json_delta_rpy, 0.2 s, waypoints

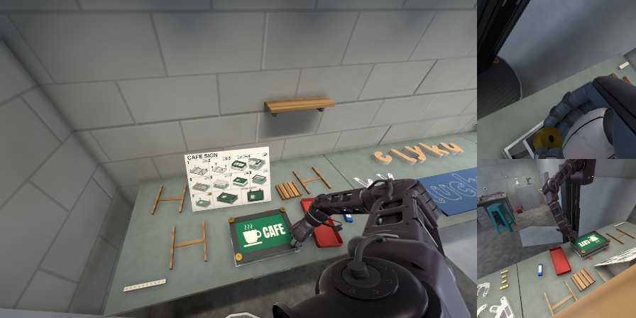R 256 -388 897, 1 0 -100, -12 99 0, 19, tips 13 22 105, 20 53 105, 5 54 105, -8 35 48, -18 34 43. Base. Head -28 42. Camera 124 -45 1607, 66 -34 -67, -47 -89 0

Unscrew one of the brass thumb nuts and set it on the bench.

{"arm": {"position": {"x": -0.5, "y": 1.6, "z": 0.2}, "rotation": {"roll": -0.3, "pitch": 0.4, "yaw": 28.0}, "grip": 0.05, "thumb": {"thumb_x": 0.7, "thumb_y": 15.6, "thumb_z": -4.4}, "index": {"index_x": -0.8, "index_y": -4.5, "index_z": -1.6}, "middle": {"middle_x": -0.4, "middle_y": -5.6, "middle_z": -2.1}, "ring": {"ring_x": -0.1, "ring_y": 0.2, "ring_z": -0.2}, "little": {"little_x": 0.3, "little_y": 0.1, "little_z": -0.1}}, "base": {"forward": -0.3, "left": -0.1, "turn_left": 0.0}}
